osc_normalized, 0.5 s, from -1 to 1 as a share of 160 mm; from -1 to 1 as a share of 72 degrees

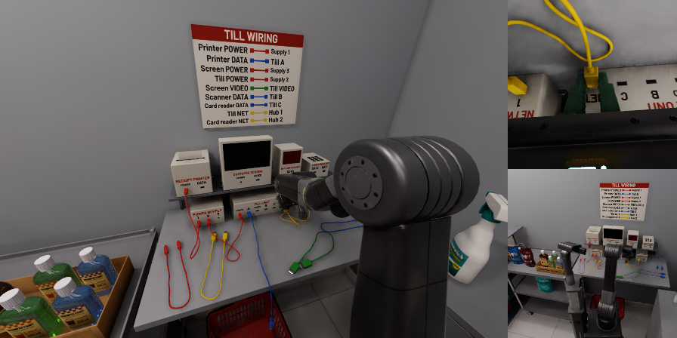R 309 546 961, 14 52 -84, -97 25 -1, 15. Base. Head 60 24. Camera -123 82 1426, 46 79 -41, 86 -51 0

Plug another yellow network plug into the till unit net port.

[0.014, 0.057, 0.001, -0.003, -0.001, 0.000, 1.00, -0.001, -0.002, 0.000, 0.000, 0.000]
